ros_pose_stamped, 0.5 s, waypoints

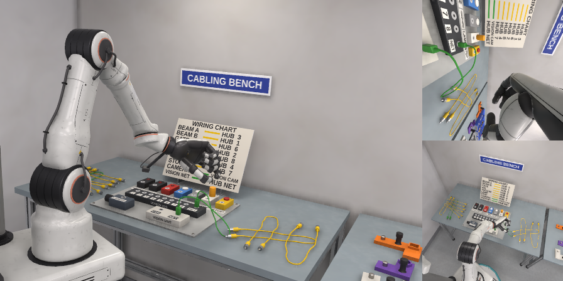R 629 26 211, 28 -82 -50, 94 33 -1, 14, tips 24 42 154, 25 92 157, 9 62 105, -14 57 94, -31 55 84. Base. Camera -343 -965 671, 67 71 -22, 73 -68 6
pose: {position: {x: 0.6289, y: 0.0262, z: 0.2111}, orientation: {x: 0.499, y: 0.709, z: -0.294, w: 0.403}}
gripper: {position: 0.0140}
thumb: {thumb_x: 0.0239, thumb_y: 0.0416, thumb_z: 0.1543}
index: {index_x: 0.0249, index_y: 0.0917, index_z: 0.1567}
middle: {middle_x: 0.0092, middle_y: 0.0621, middle_z: 0.1053}
ring: {ring_x: -0.0144, ring_y: 0.0571, ring_z: 0.0938}
little: {little_x: -0.0307, little_y: 0.0552, little_z: 0.0843}
base: {forward: 0.0000, left: 0.0000, turn_left: 0.000}

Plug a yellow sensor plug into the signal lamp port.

pose: {position: {x: 0.6999, y: -0.0172, z: 0.1740}, orientation: {x: 0.711, y: 0.605, z: -0.156, w: 0.323}}
gripper: {position: 0.0126}
thumb: {thumb_x: 0.0246, thumb_y: 0.0425, thumb_z: 0.1552}
index: {index_x: 0.0249, index_y: 0.0904, index_z: 0.1567}
middle: {middle_x: 0.0082, middle_y: 0.0621, middle_z: 0.1053}
ring: {ring_x: -0.0139, ring_y: 0.0571, ring_z: 0.0937}
little: {little_x: -0.0297, little_y: 0.0552, little_z: 0.0843}
